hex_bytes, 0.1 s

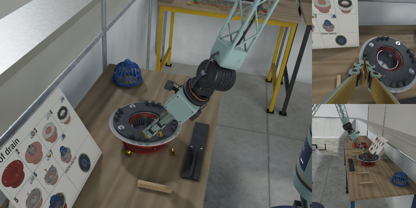R 25 777 1004, -52 82 26, 45 0 89, 2. Base. Camera 931, 3 55 83, 100 -5 0

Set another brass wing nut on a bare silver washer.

8A586589883A7F57A2FFF800800800
